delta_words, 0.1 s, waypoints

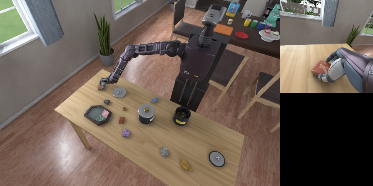R -319 1029 951, -48 85 -21, -40 0 92, 24, tips 12 14 104, 12 64 105, 5 37 55, -8 33 50, -18 33 45. Base. Camera 1049, 2 76 65, 100 -2 0

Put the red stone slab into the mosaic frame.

R up 14 away 1 ccw 1 close 15t501521496i503480495m500500498r500500499l500501498 B500500500
